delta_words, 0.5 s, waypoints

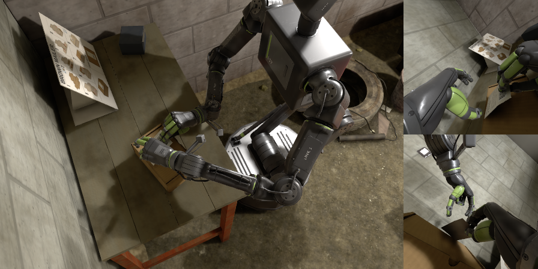R -164 1064 583, -79 40 -47, -30 -92 -27, 0, tips 15 40 124, 24 53 125, 7 51 126, -10 42 57, -21 41 52. L -211 1037 516, -47 84 26, 74 54 -41, 70, tips 15 -4 124, 24 -89 126, 6 -89 125, -10 -40 66, -22 -39 60. Base. Camera 1995, -2 87 49, 100 2 0

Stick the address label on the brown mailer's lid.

R right 9 down 29 away 8 tipaway 1 tipright 2t501507497i499499500m499495497r500500500l500500500 L left 33 down 40 away 38 tipaway 0 close 1t500500500i500500500m500501500r500500500l500500500
